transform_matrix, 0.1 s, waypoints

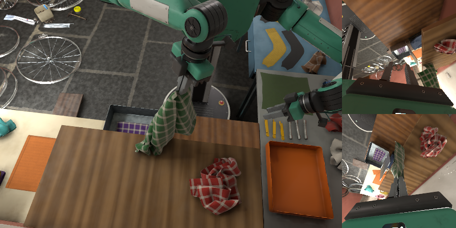R 633 -85 731, 16 -18 -97, 75 66 0, 3. L 548 231 508, -5 -65 -76, 83 -45 34, 34. Base. Camera 1001 -59 1277, -46 -7 -88, -14 99 -1
right matrix: -0.638 0.753 0.161 0.633 0.732 0.658 -0.179 -0.085 -0.241 0.004 -0.971 0.731; gripper: 0.003
left matrix: 0.562 0.826 -0.048 0.548 0.609 -0.452 -0.651 0.231 -0.560 0.337 -0.757 0.508; gripper: 0.034
base: 0.000 0.000 0.000

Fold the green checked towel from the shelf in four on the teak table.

right matrix: -0.456 0.882 0.117 0.603 0.878 0.467 -0.107 -0.064 -0.149 0.054 -0.987 0.742; gripper: 0.005
left matrix: 0.402 0.913 -0.067 0.548 0.557 -0.302 -0.773 0.232 -0.726 0.274 -0.630 0.507
